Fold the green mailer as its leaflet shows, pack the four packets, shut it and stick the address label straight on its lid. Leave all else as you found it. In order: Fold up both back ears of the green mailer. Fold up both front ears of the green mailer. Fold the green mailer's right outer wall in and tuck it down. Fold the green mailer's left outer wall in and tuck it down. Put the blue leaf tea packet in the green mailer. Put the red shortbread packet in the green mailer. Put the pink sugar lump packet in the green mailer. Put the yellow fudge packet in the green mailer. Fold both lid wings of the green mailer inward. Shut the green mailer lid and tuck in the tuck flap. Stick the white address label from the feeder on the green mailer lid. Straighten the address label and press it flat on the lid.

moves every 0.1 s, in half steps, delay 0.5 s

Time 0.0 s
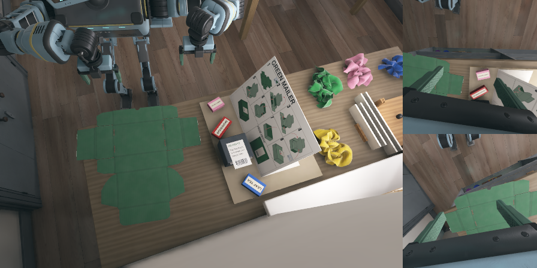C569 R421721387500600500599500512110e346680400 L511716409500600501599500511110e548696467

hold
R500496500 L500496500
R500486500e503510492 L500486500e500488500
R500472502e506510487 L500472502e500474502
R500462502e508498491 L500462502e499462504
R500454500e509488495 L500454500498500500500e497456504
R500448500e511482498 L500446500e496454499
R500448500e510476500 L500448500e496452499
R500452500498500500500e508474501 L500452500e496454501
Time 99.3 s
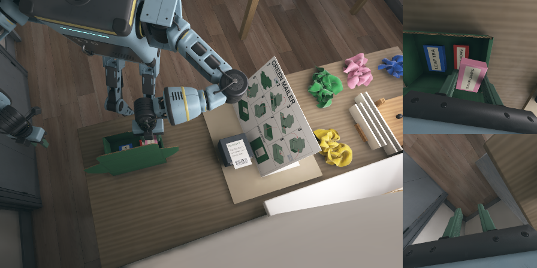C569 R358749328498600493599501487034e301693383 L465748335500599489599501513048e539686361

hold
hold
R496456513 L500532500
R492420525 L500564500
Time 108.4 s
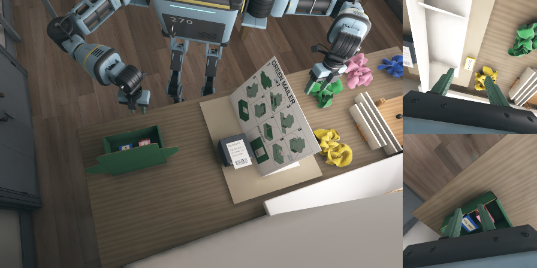C569 R453738363498600492600501492034e392688413 L628712376499598482595506529065e655676456

L512584453497500493500
L506588456499500492500
L499590459499500492500
L496582467499500492500
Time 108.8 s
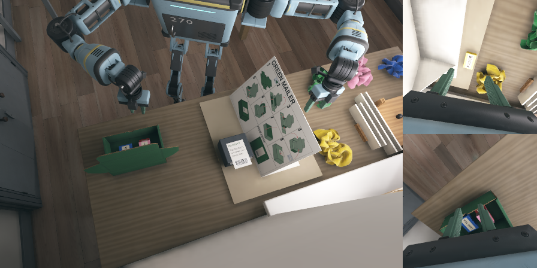C569 R453738363498600492600501492034e392688413 L634729365498598481596507527065e655676451

L495550481
L497516493500500498500
L500500500
hold
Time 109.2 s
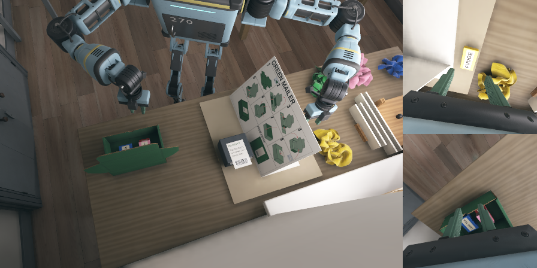C569 R453738363498600492600501492034e392688413 L636748355503598480596503527065e654677440

R494498499 L500504500500500500497
R466482496 L498524502500502500496
R440466496 L495546503500502500497
R454474496 L496552501
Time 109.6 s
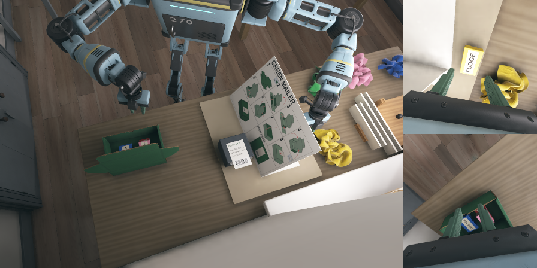C569 R453738363498600492600501492034e392688413 L635757352506598481596500527065e652680433

R484490497 L498548500500500500497
L502536498
R500500500 L502522500500500500497
L500510502
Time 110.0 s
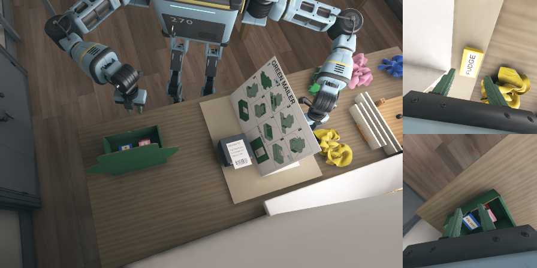C569 R448735362498600492600502492034e390687414 L635760352506598481597500526059e652680433

hold
hold
L500500500500500500497
L500500500500500500496
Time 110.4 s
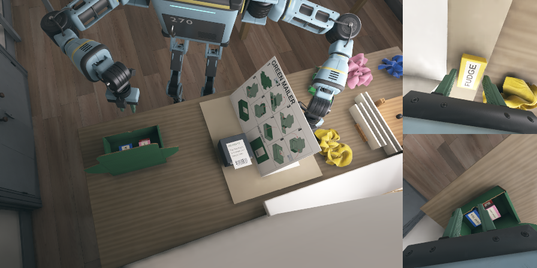C569 R444733362498600492600501492034e387686417 L635770352506598481597499526053e651682430

L500500500500500500497
hold
L500500500500500500497
hold
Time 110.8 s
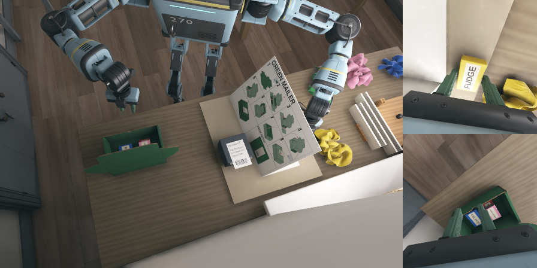C569 R444733362498600492600501492034e387686417 L635770352506598481597499526050e651683429

hold
L500500500500500500497
L500496500
L500482500
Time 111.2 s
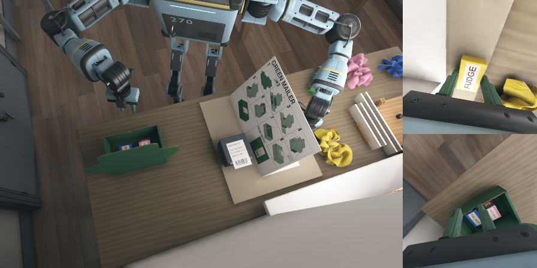C569 R444733362498600492600501492034e387686417 L635770352506598481597499526046e651683429

L503466496502500500500
L514446478511502504500e496488479
L528430458523504508500
L529416448529504509500
L526416454531504509500
L524412457529506509500
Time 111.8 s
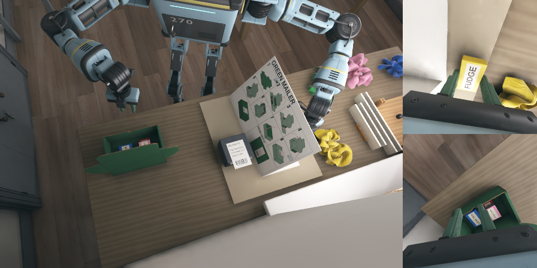C569 R444733362498600492600501492034e387686417 L635768352506598481597499526044e651682430

L521408461529506511500
L514412468525506508500
L507420473519506505500
L503426480517504505500
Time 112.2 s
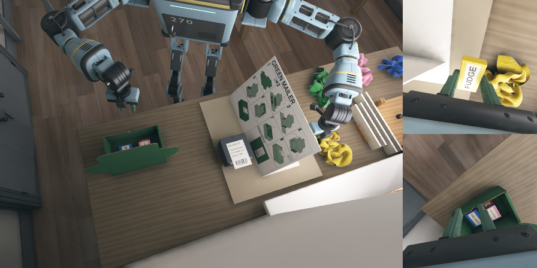C569 R444733362498600492600502492034e387686417 L640752343500600498597501523044e648680421

L498428487513504504500
L495434491511504504500
L491434494510504502500
L482436501506504501500
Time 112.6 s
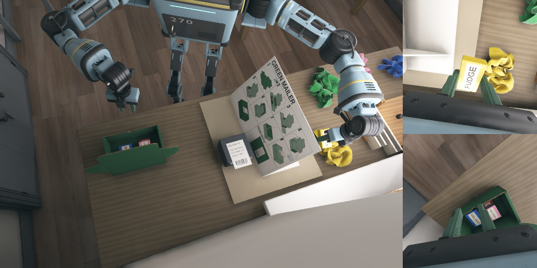C569 R444733362498600492600502492034e387686417 L644733335492598518598504519044e637677404

L479438504504504501500e491460503
L478440508502504500500e506454515
L469442513498504500500e533456534
L464450518494502501500e547468545
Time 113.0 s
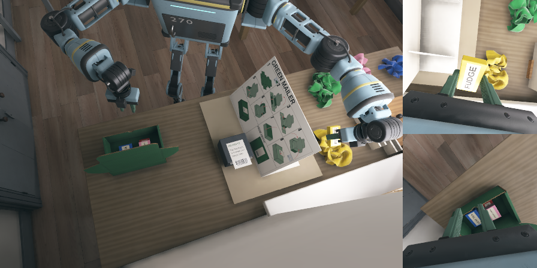C569 R444733362498600492600502492034e387686417 L644717333488595528598507517044e624671390

L464460520494502499500e541478544
L457464523490502498500
L446464529486504498500
L441468535485504495500
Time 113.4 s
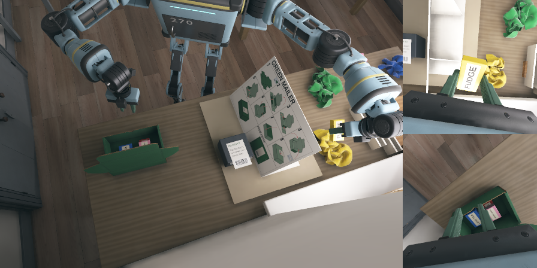C569 R444733362498600492600501492034e387686417 L639704334489595530599507514044e621663389

L434474539479502494500
L427478544475502494500
L421484547473502493500e533506546
L417492549471502491500e527504543
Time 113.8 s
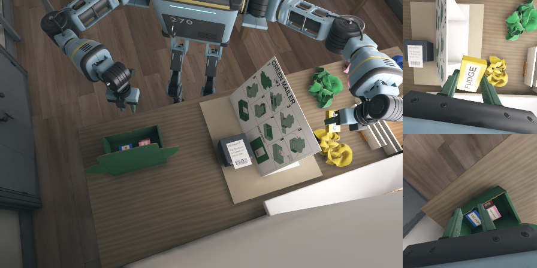C569 R444733362498600493600501492034e387686417 L629695338491597524599507511044e631658399

L414498550467502490500
L417504549468502488500
L419508547468500488500
L423510544469500491500
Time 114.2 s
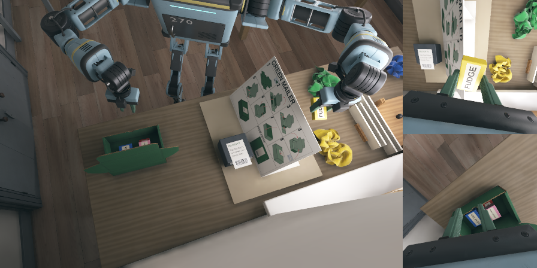C569 R444733362498600492600501492034e387686417 L614690347497600507600502508044e640659411

L449506528479502494500
L480502509
hold
hold
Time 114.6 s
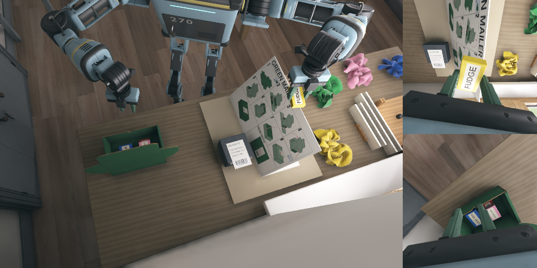C569 R444733362498600492600501492034e387686417 L596690358506598483600495507044e645660419

hold
hold
hold
R498502500
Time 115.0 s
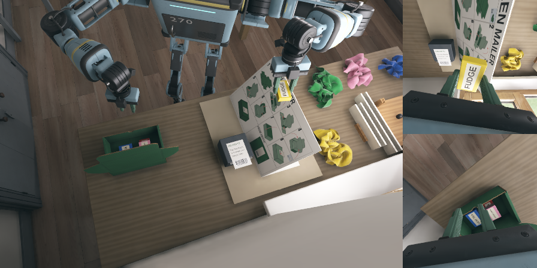C569 R444733362498600492600501492034e387686417 L587691363510595470599492507044e645660419

L498498500
hold
hold
hold
B500499500
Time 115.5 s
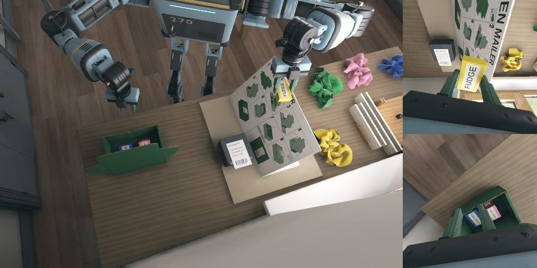C569 R444733362498600492600501492034e387686417 L587691363510595471599492507044e645660419

B501497502
B502494504
B502490506
B503486508
B504483510
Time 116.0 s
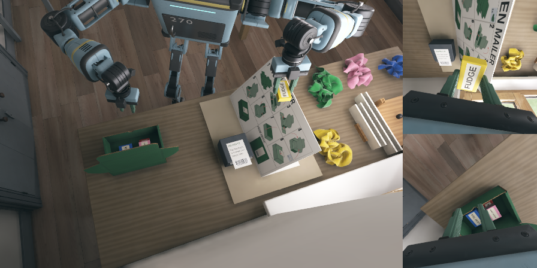C569 R444733362498600492600502492034e387686417 L587691363510595471599492507044e645659419

B505480511
B506477513
L500500500 B507474515
B507472517
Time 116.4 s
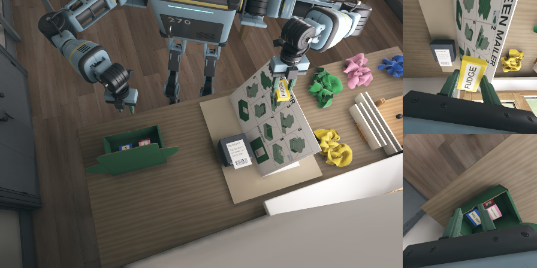C569 R442733361498600492600502493034e385686416 L585691364510595471599492508044e643659420

B508469518
B509467519
B509466520
B509465521
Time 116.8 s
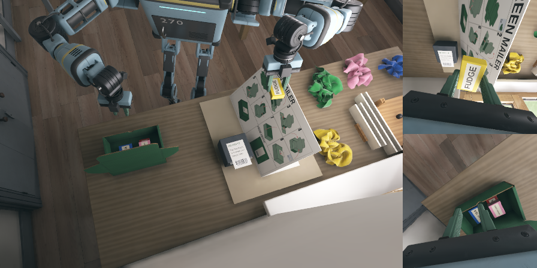C569 R437733357498600492600502497034e379686410 L580691366511595471599492512044e636659423

B509463521
B510462522
B510462522
B510462522
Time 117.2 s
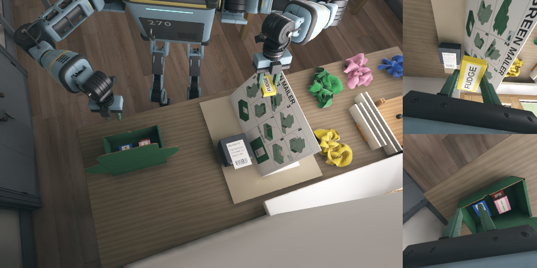C569 R430733351499600492600502503034e369686402 L572691368513595472598492517044e625660429

B510462522
B510463522
B509464521
B509465520
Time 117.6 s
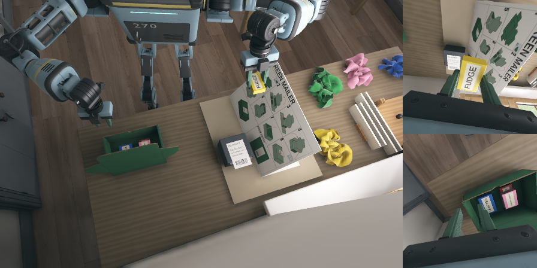C569 R422733344499600492600502509034e358686391 L562691371515595473597492524044e611660434

B509467520
B508468519
B507471517
B507473516
